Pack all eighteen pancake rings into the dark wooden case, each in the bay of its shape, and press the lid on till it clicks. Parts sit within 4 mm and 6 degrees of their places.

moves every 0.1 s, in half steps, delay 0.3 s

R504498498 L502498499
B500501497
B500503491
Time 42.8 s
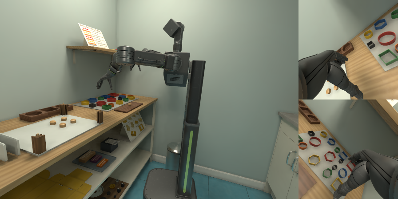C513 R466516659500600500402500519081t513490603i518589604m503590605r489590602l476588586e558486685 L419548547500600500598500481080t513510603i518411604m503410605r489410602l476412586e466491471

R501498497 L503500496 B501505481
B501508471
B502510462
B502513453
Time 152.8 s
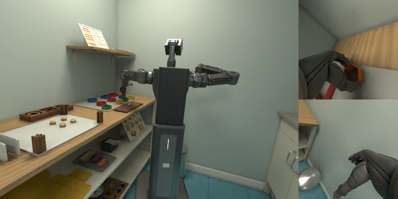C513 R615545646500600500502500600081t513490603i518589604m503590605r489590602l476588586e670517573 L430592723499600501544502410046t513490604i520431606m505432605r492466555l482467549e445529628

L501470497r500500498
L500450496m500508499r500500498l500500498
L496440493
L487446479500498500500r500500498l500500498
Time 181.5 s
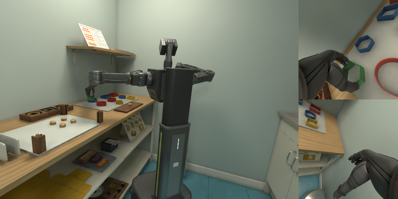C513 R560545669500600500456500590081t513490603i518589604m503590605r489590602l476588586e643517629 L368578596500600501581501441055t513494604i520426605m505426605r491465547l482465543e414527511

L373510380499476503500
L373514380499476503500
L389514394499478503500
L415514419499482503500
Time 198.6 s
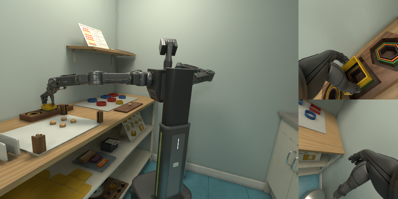C513 R560545669500600500456500590081t513490603i518589604m503590605r489590602l476588586e643517628 L320583534499600500593501464065t513498605i520420605m505420605r491464547l482465543e414528510

L504498498
L504500498
L503502496
L504506498
L504510498
L504512498
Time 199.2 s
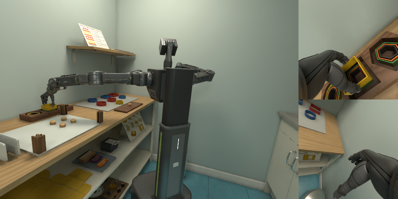C513 R560545669500600500456500590081t513490603i518589604m503590605r489590602l476588586e643517628 L320583534499600500593501464065t513498605i520420605m505420605r491464547l482465543e414528510

L504514498
L502512499
L502512499
L502512499
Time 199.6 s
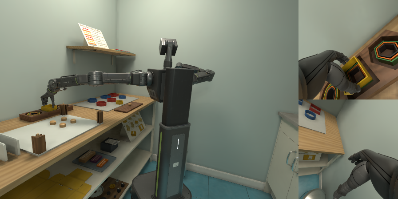C513 R560545669500600500456500590081t513490603i518589604m503590605r489590602l476588586e643517628 L321586534499600500593501464065t513498605i520420605m505420605r491464547l482465543e414528510

L504512498
L504510498
hold
hold
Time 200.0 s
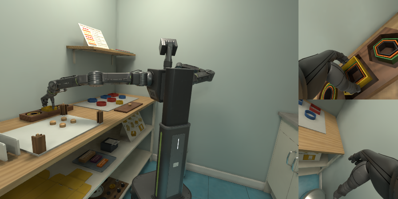C513 R560545669500600500456500590081t513490603i518589604m503590605r489590602l476588586e643517628 L321588534499600500593501464065t513498605i520420605m505420605r491464547l482465543e414529511

hold
Lt500495500i500501500m500501500l501500500
Lt499498501i500501500m500501500
Li500501500m500501500
Lt498498501i500501500m500501500
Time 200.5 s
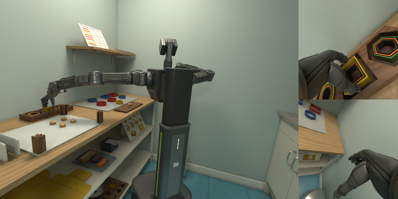C513 R560545669500600500456500590081t513490603i518589604m503590605r489590602l476588586e643517628 L321589534499600500593501464066t513499605i520420605m505420605r491464547l482465543e414529511

Lt498498501
hold
hold
hold
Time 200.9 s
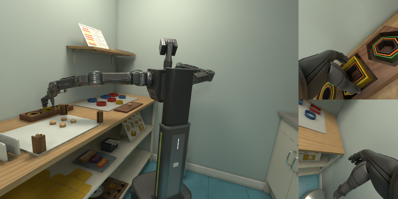C513 R560545669500600500456500590081t513490603i518589604m503590605r489590602l476588586e643517628 L321589534499600500593501464068t512500605i520420605m505419605r491464547l482465543e414529511

hold
Lt498505499i499503501m500494500
hold
Lm500494499
Lt499505499i499501501m500495500
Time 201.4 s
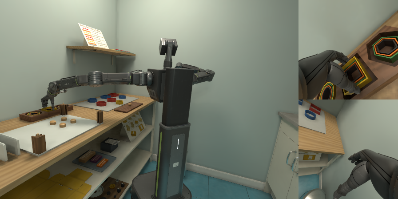C513 R560545669500600500456500590081t513490603i518589604m503590605r489590602l476588586e643517628 L321589534499600500593501464068t511500606i520420605m505419605r491464547l482465543e414529511

Lt500505499m499496500
Li498499500m498498500
Li499497500
hold
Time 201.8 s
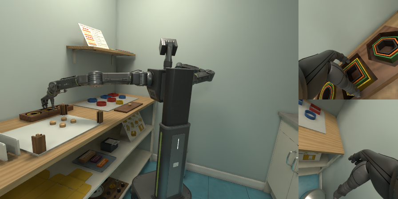C513 R560545669500600500456500590081t513490603i518589604m503590605r489590602l476588586e643517628 L321589534499600500593501464077t509506604i519422606m505412605r491464547l482465543e414529511

Lt500501500
Li500496499
hold
hold
L502484499t503498501i502497499m502503500r501502509l500502507
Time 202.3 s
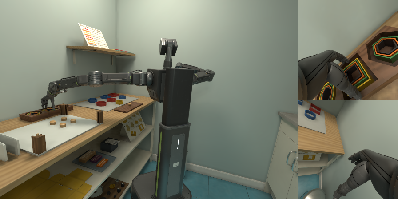C513 R560545669500600500456500590081t513490603i518589604m503590605r489590602l476588586e643517628 L321589534499600500593501464080t509510603i518419606m504411605r491464547l482465543e414529511

L502470499r500502506l500502505
L502460499r500501505
L504456500r500500502l500500501
L515452508500502500500t501500500l500500501
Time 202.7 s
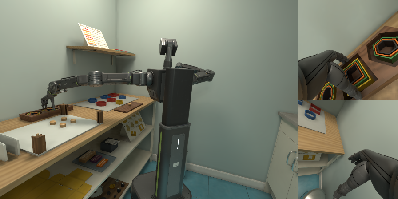C513 R560545669500600500456500590081t513490603i518589604m503590605r489590602l476588586e643517628 L321587534499600500593501464080t511508604i519414605m505413605r492466552l482467548e414529511

L530446523500504500500r500500502
L555438548500508500500l500500501
Re500498500 L582436571500510500500r500500501e533504437
L608450591500512500500
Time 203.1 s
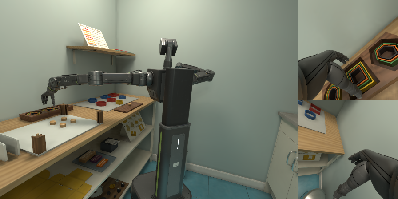C513 R560545669500600500456500590081t513490603i518589604m503590605r489590602l476588586e643517628 L323579536499600500593501463080t512508604i520414605m505413605r492466555l482467549e415528507

L623472604502514499500l501500501
L633496610502514499500
L635510614501516497500
L636516615501516497500e510500488
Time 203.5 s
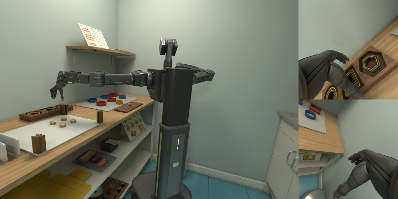C513 R560545669500600500456500590081t513490603i518589604m503590605r489590602l476588586e643517628 L339572551498600500590502457080t513508604i520414605m505413605r492466555l482467550e421528497

L636520615501518497500e499504503
L636522615501516497500
L635524614501516497500
L636524615501516497500
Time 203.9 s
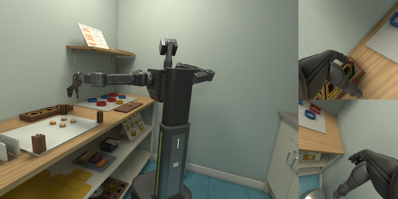C513 R560545669500600500456500590081t513490603i518589604m503590605r489590602l476588586e643517628 L361574570498600500586502449080t513508604i520414605m505413605r492466555l482467550e423528494

L635524614501516497500
L637524613501516497500
L636524611501516497500
L635522614501516497500
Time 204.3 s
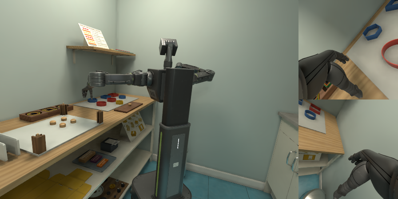C513 R560545669500600500456500590081t513490603i518589604m503590605r489590602l476588586e643517628 L382578589498600500582502442080t513508604i520414605m505413605r492466555l482467550e419527500

L633522615501516497500
L632520613502516499500e464502630
L632520613502516499500e473500643
L632520613502516499500e484500651
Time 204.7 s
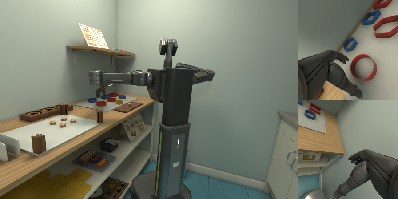C513 R560545669500600500456500590081t513490603i518589604m503590605r489590602l476588586e643517628 L404582608499600500576501435080t513508604i520414605m505413605r492466555l482467550e412528515

L630520607500516500500e494502653
Re499504503 L606518588500514500500e504508628
L578512562e509510594
L543508532502506499500e507508550
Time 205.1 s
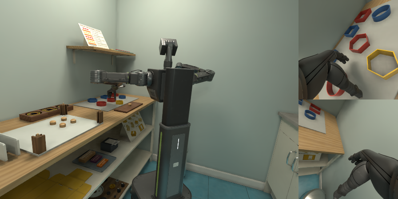C513 R560545669500600500456500590081t513490603i518589604m503590605r489590602l476588586e643517628 L423585625499600501571501430080t513508604i520414605m505413605r492466555l482467550e408528539

hold
hold
hold
hold
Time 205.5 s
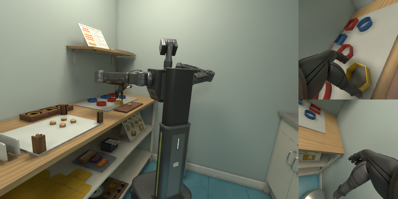C513 R561545669500600500456500590081t513490603i518589604m503590605r489590602l476588586e643517628 L432587633499600501568501427080t513508604i520414605m505413605r492466555l482467550e409529551

hold
hold
hold
L496500497
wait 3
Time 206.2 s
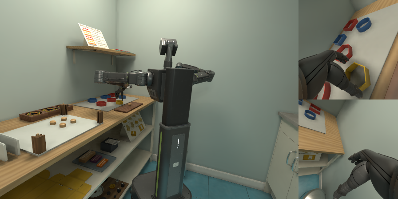C513 R560545669500600500456500590081t513490603i518589604m503590605r489590602l476588586e643517628 L432587633499600501568502426080t513508604i520414605m505413605r492466555l482467550e409529551

hold
L502510499
L504520498
L504528498
L502526499
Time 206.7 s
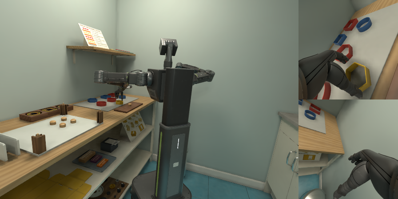C513 R560545669500600500456500590081t513490603i518589604m503590605r489590602l476588586e643517628 L432587633499600501568502426080t513508604i520414605m505413605r492466555l482467550e409529551

hold
L499508498
hold
hold
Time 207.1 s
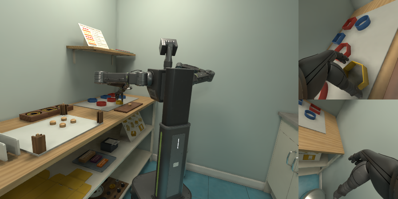C513 R560545669500600500456500590081t513490603i518589604m503590605r489590602l476588586e643517629 L432591633499600501568501426080t513508604i520414605m505413605r492466555l482467550e410531552

hold
Lt500493500i500507500m500505500
hold
Lt500494500i500506500m500505500
Lt500495500i500506500m500505500
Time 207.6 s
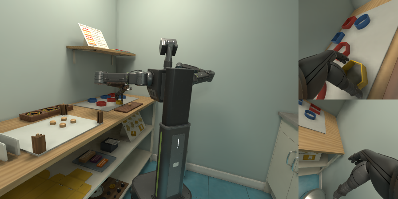C513 R560545669500600500456500590081t513490603i518589604m503590605r489590602l476588586e643517628 L432592633499600501568501426079t513507604i520415605m505414605r492466555l482467550e410531552

Lt500498500i500507500m500505500
Li500502500m500505500
Lm500505500
Lt500494501i500504501m500501500
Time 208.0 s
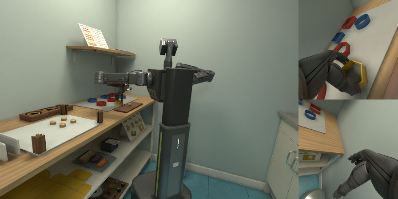C513 R560545669500600500456500590081t513490603i518589604m503590605r489590602l476588586e643517628 L432592633499600501568501426067t513501604i520422605m505421605r492466555l482467550e410531551

Lt500489501i500507501m500503500r500500499l500500499
Lt500483501i499510501m500506500r500500497l500500498
L501492497t500482501m500507500
L501478497i499510500l501500498
L501460497r500500498l501500498
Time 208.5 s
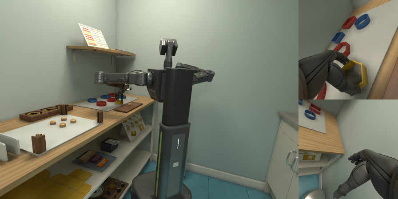C513 R560545669500600500456500590081t513490603i518589604m503590605r489590602l476588586e643517628 L432592633499600501568501426066t513501604i520423605m505422605r492466555l482467550e410531551

L501444497t501484500r500500498e499472498
Re500498500 L491442491500498500500e497462490
L474452479500496500500r500500498l500500498e495464471
L441466458500492500500e494476438
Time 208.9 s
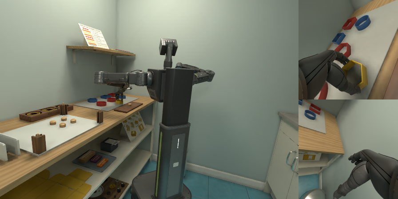C513 R560545669500600500456500590081t513490603i518589604m503590605r489590602l476588586e643517628 L432588633499600501568502426065t512500605i520423605m505422605r492466552l483467547e409529551

L405476431499488498500
L377482411500484500500r500499498l500500498
L363484401500482500500
L360488398498482501500
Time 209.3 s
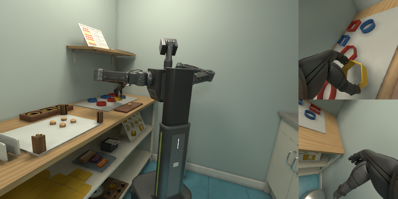C513 R561545669500600500456500590081t513490603i518589604m503590605r489590602l476588586e643517628 L427581629499600501570502428065t512501604i520423605m505423605r492466550l482467545e408525542

L357492397498482501500
L358494399498482501500t502483500r499499499l500499500
L358496399500482500500
L360496398501482502500e526512427
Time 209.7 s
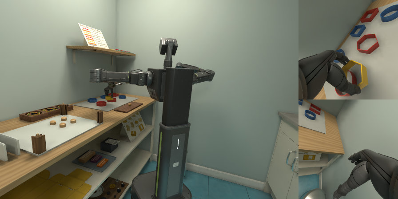C513 R560545669500600500456500590081t513490603i518589604m503590605r489590602l476588586e643517628 L405578614500600501576501435065t512501604i520423605m505423605r492465548l482467544e410526521

L359498396501482502500e524510441
L359502396499482503500e521510456
L360502398499482503500r500499499l500499499e516504470
L360506398499482503500e508504485
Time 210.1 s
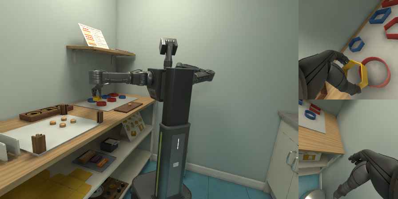C513 R560545669500600500456500590081t513490603i518589604m503590605r489590602l476588586e643517628 L379578595500600501583501444065t513501604i520423605m505423605r491465548l482466544e415527507

L360508400501480502500e503502496
L360512398500480500500e495502512
L360514400499480503500
L377516410499484503500
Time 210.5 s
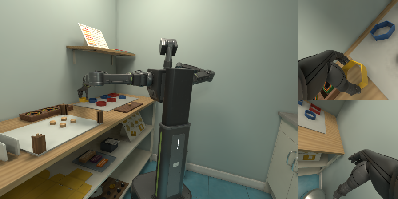C513 R560545669500600500456500590081t513490603i518589604m503590605r489590602l476588586e643517628 L358579580500600501587501452065t513501604i520423605m505423605r491464547l482465543e417528504

L405516431499488503500
L440512456499492503500
hold
hold
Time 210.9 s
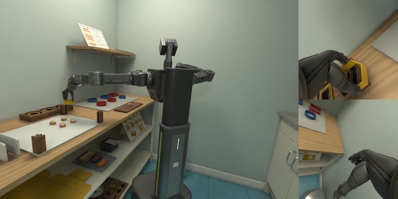C513 R560545669500600500456500590081t513490603i518589604m503590605r489590602l476588586e643517628 L334582563500600501592500461065t513501604i520423605m505423605r491464547l482465543e415528508

L500498500
hold
hold
hold
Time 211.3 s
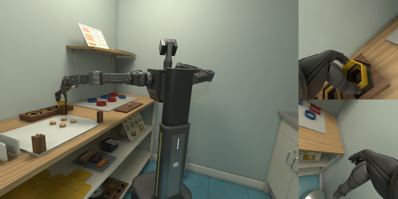C513 R560545669500600500456500590081t513490603i518589604m503590605r489590602l476588586e643517628 L330583560499600500593501463065t513501604i520423605m505423605r491464547l482465543e414528510

L500500500
L500504500
L500508500
L502510499
L502512499
L502512499t500483500
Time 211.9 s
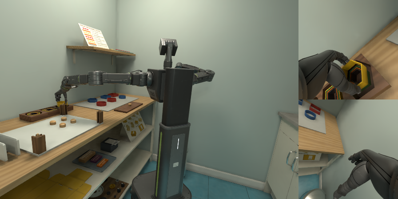C513 R560545669500600500456500590081t513490603i518589604m503590605r489590602l476588586e643517628 L330584560499600500593501463065t513501604i520423605m505423605r491464547l482465543e414528511

L502512499
L502512499
L504512498
L504512498
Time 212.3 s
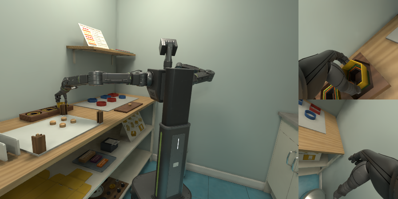C513 R560545669500600500456500590081t513490603i518589604m503590605r489590602l476588586e643517628 L330586560499600500593501463065t513501604i520423605m506423605r491464547l482465543e413528511

L503510501
L503506501
hold
hold
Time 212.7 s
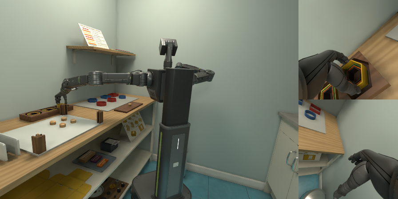C513 R560545669500600500456500590081t513490603i518589604m503590605r489590602l476588586e643517628 L330588560499600500593501463065t512501604i520423605m506423605r491464547l482465543e413528512

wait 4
L504496500
hold
hold
hold
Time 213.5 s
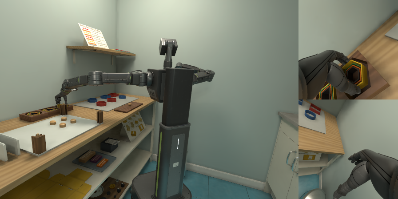C513 R560545669500600500456500590081t513490603i518589604m503590605r489590602l476588586e643517628 L330589560499600500593501463065t512501604i520423605m506423605r491464547l482465543e413529512

Lt499501500i500501500m500501500l501500500
Lt499498501i500501500m500501500
Lt499498501i500501500m500501500
Lt499498501m500501500
Lt498498501m500501500
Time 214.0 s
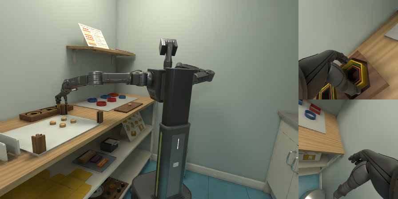C513 R560545669500600500456500590081t513490603i518589604m503590605r489590602l476588586e643517628 L330589561499600500593501463067t512503604i520423605m506422605r491464547l482465543e413529512

Li500501500
hold
hold
hold
